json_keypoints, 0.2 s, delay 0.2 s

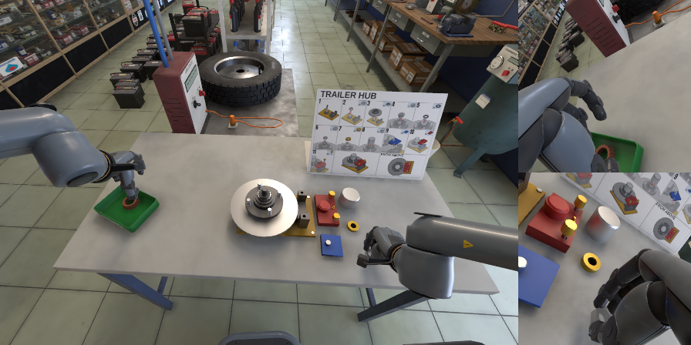R 335 -312 900, 0 0 -100, 93 -35 0, 15, tips 17 31 123, 25 61 124, 6 64 125, -13 42 57. L 490 304 1037, 1 0 -100, -97 -26 -1, 29, tips 18 -16 108, 27 -78 109, 6 -44 75, -13 -40 66. Head -2 49. Camera 128 -3 1480, 66 -2 -75, -4 -100 0
{"right": {"points": [335.7, -311.3, 1019.7, 318.6, -305.3, 899.8, 351.7, -317.9, 899.7], "thumb": [16.9, 31.0, 123.0], "index": [24.8, 61.4, 124.2], "middle": [5.6, 64.4, 125.0], "ring": [-13.4, 41.5, 57.3]}, "left": {"points": [488.8, 303.1, 1157.2, 466.4, 297.3, 1037.0, 513.6, 309.8, 1037.5], "thumb": [17.7, -15.5, 107.6], "index": [26.8, -77.9, 109.2], "middle": [5.6, -43.8, 75.0], "ring": [-13.1, -40.1, 66.2]}, "head": [-0.037, 0.851]}

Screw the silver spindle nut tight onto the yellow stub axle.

{"right": {"points": [335.8, -311.3, 1026.6, 325.8, -308.0, 906.6, 344.7, -315.2, 906.6], "thumb": [17.7, 47.6, 117.8], "index": [23.8, 53.6, 122.1], "middle": [5.6, 53.2, 120.8], "ring": [-13.3, 41.3, 57.4]}, "left": {"points": [488.7, 303.1, 1157.3, 466.4, 297.3, 1037.0, 513.7, 309.8, 1037.5], "thumb": [17.5, -14.9, 108.0], "index": [27.0, -78.2, 109.2], "middle": [5.6, -43.8, 75.1], "ring": [-13.3, -40.1, 66.3]}}
